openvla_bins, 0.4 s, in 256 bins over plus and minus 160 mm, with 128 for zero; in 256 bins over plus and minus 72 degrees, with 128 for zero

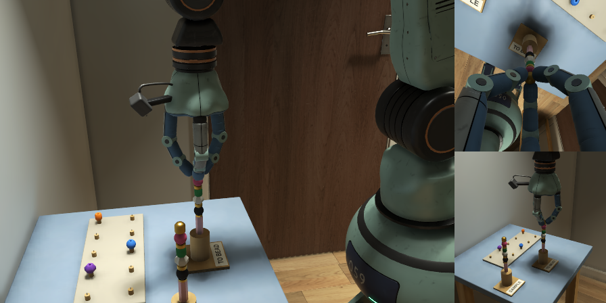R -45 24 658, 0 92 38, -21 -37 90, 8, tips 0 -12 147, 10 5 147, -11 7 146. Camera 434, 0 -93 -38

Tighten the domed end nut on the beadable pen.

128 128 128 128 177 148 0 128 128 128 127 128 127 128 128 128
